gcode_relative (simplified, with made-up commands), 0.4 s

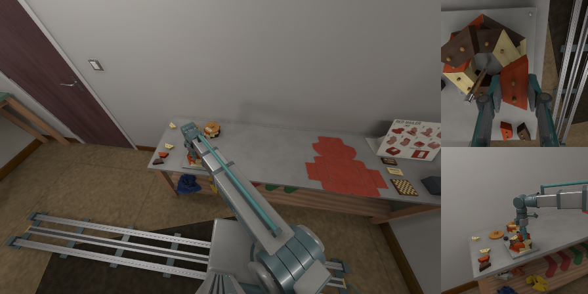R 523 408 123, 0 0 -100, -100 0 0, 32. Base. Camera 28 180 899, 60 8 -80, 14 -99 0

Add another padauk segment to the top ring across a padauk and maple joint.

G91 G1 X1.2 Y0.5 Z-5.3 A0.0 B0.0 C0.0 S0.7
